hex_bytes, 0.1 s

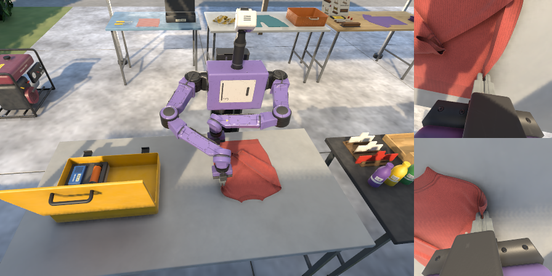R 106 983 678, 8 100 1, -99 8 -11, 4. L 85 985 917, 8 100 0, -99 8 -11, 5. Base. Camera 999, 2 70 71, 100 -3 0

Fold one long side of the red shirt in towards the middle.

8008007F37E58027FEFFF800800800800800800F03800800800
